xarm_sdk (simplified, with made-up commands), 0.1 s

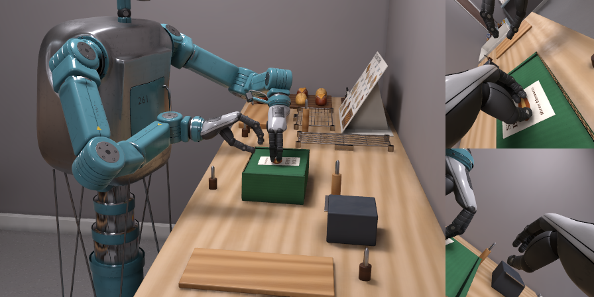R 475 -69 170, 77 17 -61, 60 13 79, 18, tips 15 30 124, 22 64 126, 4 63 125. L 480 88 96, 0 0 -100, -37 93 0, 21, tips 15 -29 125, 22 -65 125, 5 -65 125. Base. Camera 958 -1477 593, -36 89 -28, 93 38 0
right.set_servo_cartesian([475.2, -68.9, 169.6, 127.9, -0.2, 102.6])
right.set_gripper_position(163)
right.move_thumb(15.4, 30.0, 124.5)
right.move_index(21.5, 63.8, 125.6)
right.move_middle(4.0, 63.0, 125.2)
left.set_servo_cartesian([479.9, 88.2, 96.1, -180.0, 0.1, -158.1])
left.set_gripper_position(183)
left.move_thumb(14.8, -29.1, 124.7)
left.move_index(21.6, -64.8, 125.2)
left.move_middle(4.6, -64.8, 125.2)
base.move(0.0, 0.0, 0.0)

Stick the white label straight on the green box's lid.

right.set_servo_cartesian([475.3, -68.9, 169.1, 127.9, -0.2, 102.5])
right.move_thumb(15.4, 29.1, 124.4)
right.move_middle(4.1, 62.7, 125.3)
left.set_servo_cartesian([479.9, 88.2, 90.1, -180.0, 0.0, -158.2])
left.set_gripper_position(186)
left.move_thumb(15.0, -29.2, 124.7)
left.move_index(21.0, -65.0, 125.6)
left.move_middle(4.6, -64.9, 125.2)
base.move(0.1, 0.0, 0.0)
